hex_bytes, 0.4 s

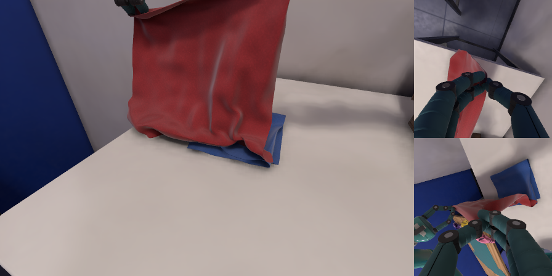R 111 -31 274, -63 71 31, 45 66 -60, 0, tips 0 3 142, 12 0 146, -12 3 148. L -112 8 384, 9 99 6, 19 -8 98, 0, tips 0 6 146, 12 -5 147, -12 -4 148. Base. Head 26 35. Camera 193, 0 58 82, 100 0 0

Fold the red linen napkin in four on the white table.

90282E887800800800FFF8008008008008008008008008007D38CA8CF800800800FFF800800800800800800800800800800800800800800
